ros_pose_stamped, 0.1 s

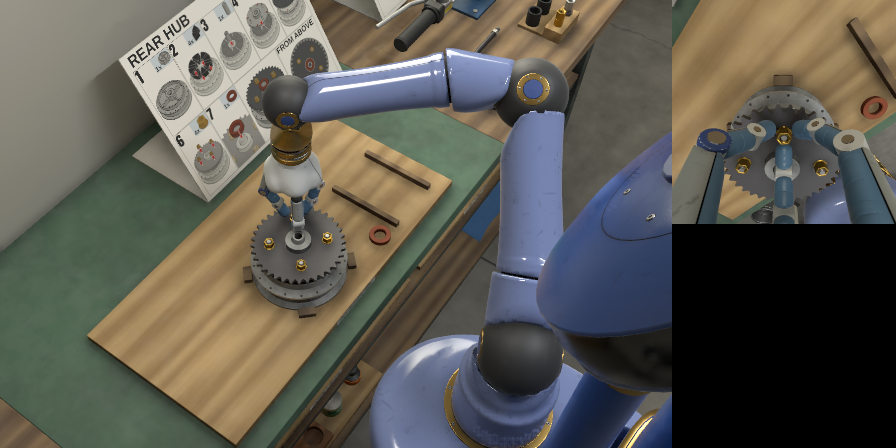R 490 -40 111, 0 0 -100, -94 -33 0, 19, tips 0 -18 146, 15 9 147, -15 8 147. Camera -63 538 1157, 37 -46 -80, -77 -63 0
pose: {position: {x: 0.4898, y: -0.0404, z: 0.1109}, orientation: {x: -0.815, y: 0.580, z: 0.000, w: 0.000}}
gripper: {position: 0.0192}
thumb: {thumb_x: 0.0000, thumb_y: -0.0180, thumb_z: 0.1463}
index: {index_x: 0.0153, index_y: 0.0092, index_z: 0.1465}
middle: {middle_x: -0.0148, middle_y: 0.0084, middle_z: 0.1466}

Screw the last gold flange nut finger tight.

pose: {position: {x: 0.4896, y: -0.0402, z: 0.1110}, orientation: {x: -0.818, y: 0.576, z: -0.001, w: 0.000}}
gripper: {position: 0.0203}
thumb: {thumb_x: 0.0000, thumb_y: -0.0181, thumb_z: 0.1462}
index: {index_x: 0.0152, index_y: 0.0091, index_z: 0.1466}
middle: {middle_x: -0.0154, middle_y: 0.0092, middle_z: 0.1470}
